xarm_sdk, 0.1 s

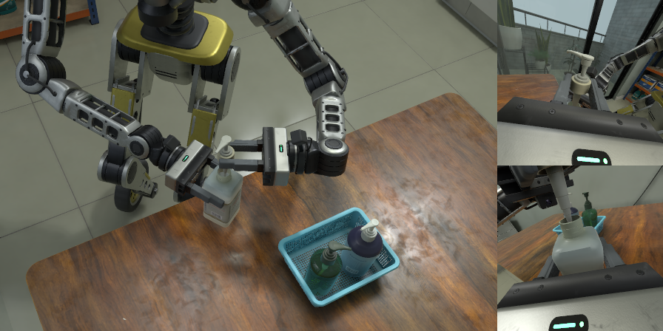R 376 279 101, 23 97 -10, 97 -23 0, 65. L 374 269 212, 28 -96 -2, -96 -28 0, 32. Camera 1004 425 1042, -60 -10 -80, -27 96 8
right.set_servo_cartesian([376.3, 278.9, 101.4, -179.6, -84.2, 76.2])
right.set_gripper_position(499)
left.set_servo_cartesian([373.9, 268.5, 212.2, 172.5, -88.8, -66.1])
left.set_gripper_position(248)

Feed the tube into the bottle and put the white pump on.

right.set_servo_cartesian([376.2, 279.0, 101.4, -180.1, -84.3, 76.6])
right.set_gripper_position(421)
left.set_servo_cartesian([372.9, 268.3, 184.2, 173.4, -88.6, -67.1])
left.set_gripper_position(176)
